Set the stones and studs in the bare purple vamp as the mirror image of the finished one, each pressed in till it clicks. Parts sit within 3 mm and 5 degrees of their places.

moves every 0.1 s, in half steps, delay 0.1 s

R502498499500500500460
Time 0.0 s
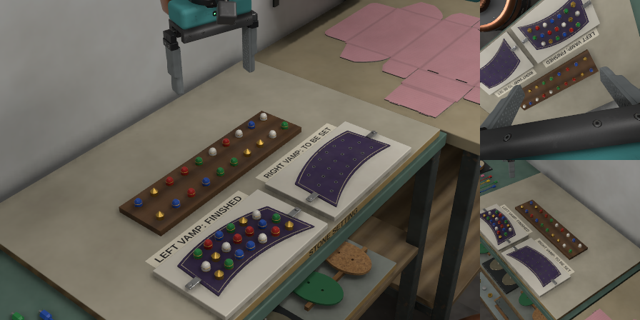C536 R489632490500600500414500450110

R505506510500490500460
R510522528500476500460
R517544555500452500460
R524568580500430500464
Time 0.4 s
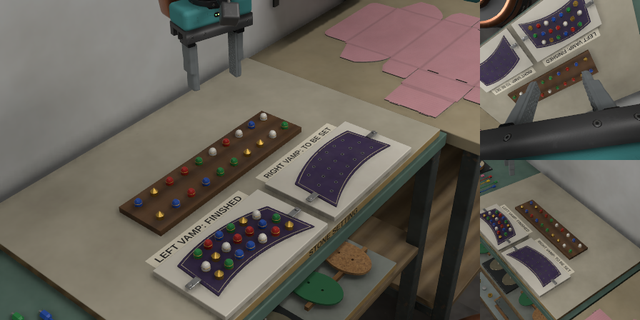C536 R489635493500600500419500442040

R527588598500412500500
R528600609500402500500
R530606609499398502500
R530608609499396502500
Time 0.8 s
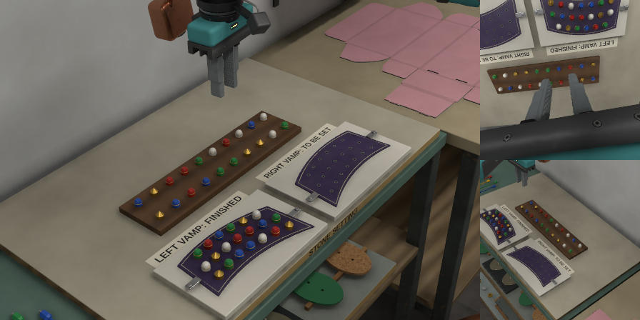C536 R492647506501600500449500414026

R531612605501396502500
R530616603502396501500
R528622596502396501500
R525626591500394500500
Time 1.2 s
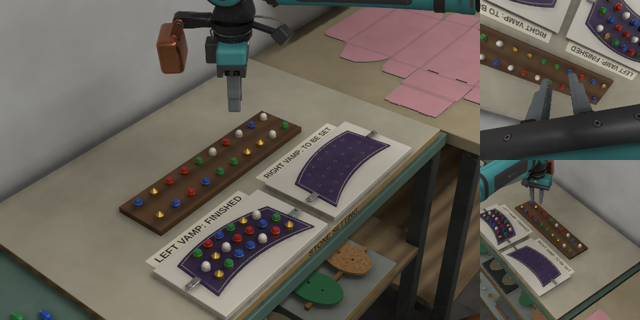C536 R496665522500600500500500400026

R523630584500394500500
R523634578500396500500
R518626564502406501500
R515606548502420501500
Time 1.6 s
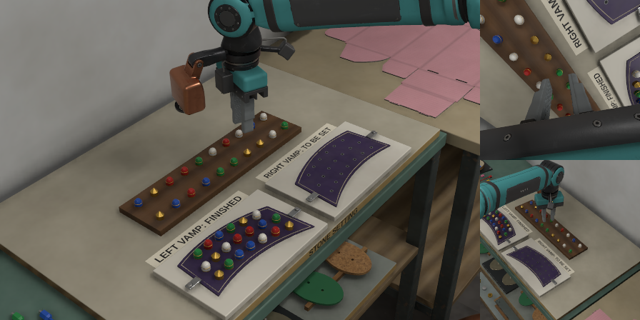C536 R499687536500600500557499418026

R512574529500444500500
R508542515500466500500
R505518506
hold
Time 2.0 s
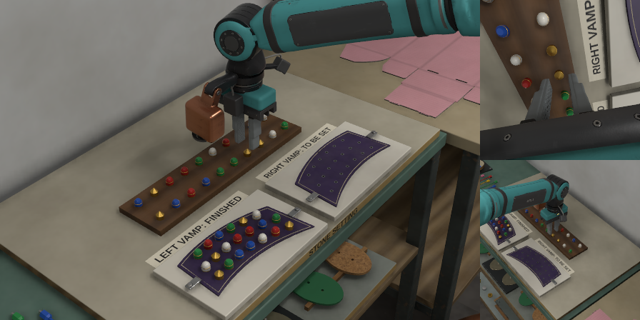C536 R501697540501600500575499434026

hold
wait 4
R504494499
hold
hold
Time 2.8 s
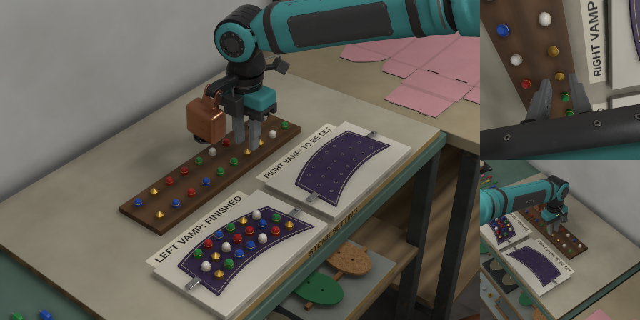C536 R501697540500600500576500435026

hold
hold
R502516499
R500532500
R500538500
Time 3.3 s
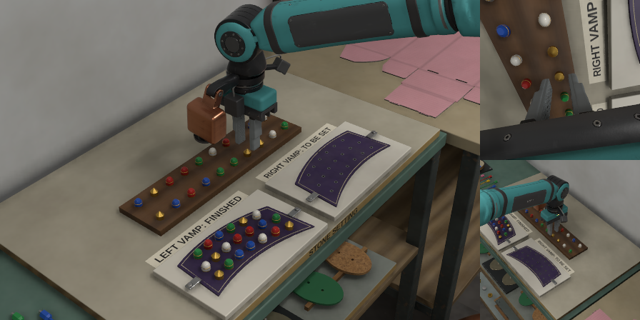C536 R501698540500600500576500435026

R500528500
R502514499
hold
hold
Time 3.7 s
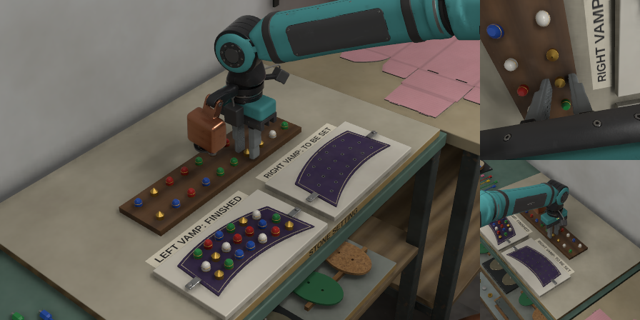C536 R501702540500600500576500435026

R502498499500500500474
hold
hold
hold
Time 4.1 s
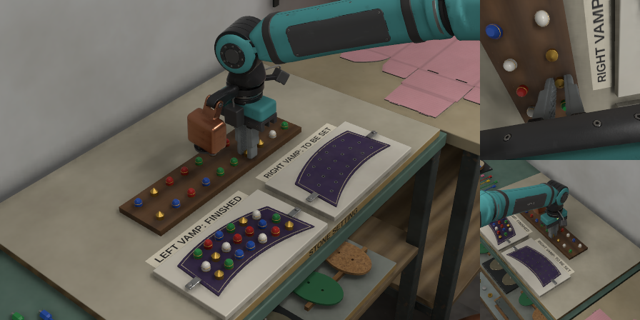C536 R501702540501600500576499435013

R502494501
R502478501
R505458497
R521444485
R541442467
R572458440
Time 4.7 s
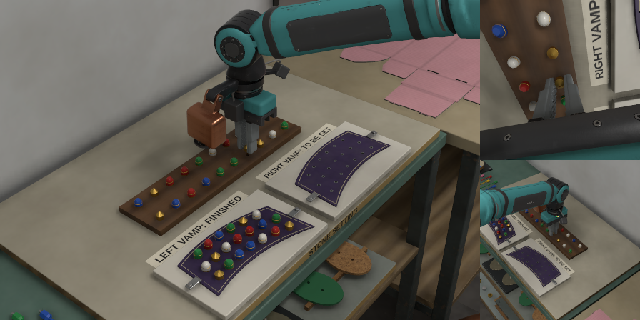C536 R502697540501600500576499435013

R598474419
R616488405
R624494400
R627500398
